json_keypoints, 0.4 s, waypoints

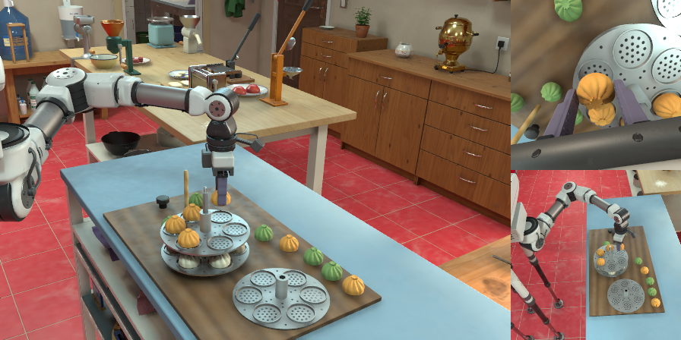R 717 -11 151, 0 0 -100, -50 -87 1, 47. Base. Camera 68 -922 706, 58 71 -40, 78 -62 4
{"arm": {"points": [717.4, -10.8, 270.7, 733.5, 17.5, 150.4, 700.1, -40.3, 150.9]}, "base": [0.0, 0.0, 0.000]}

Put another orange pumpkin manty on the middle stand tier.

{"arm": {"points": [718.3, -11.6, 243.4, 733.4, 15.5, 123.1, 701.4, -40.3, 123.8]}, "base": [0.0, -0.2, -0.001]}
